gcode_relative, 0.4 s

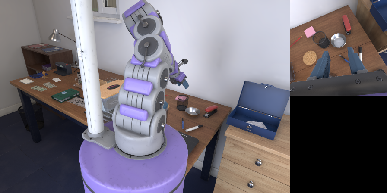R 649 132 280, 66 -17 -73, -26 -97 -1, 44. Base. Camera -388 -309 746, 74 51 -45, 58 -82 1

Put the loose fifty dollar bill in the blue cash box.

G91 G1 X-0.1 Y-3.0 Z0.4 A0.1 B0.0 C0.0 S43.7
M100 (base) -1.1 11.7 0.0
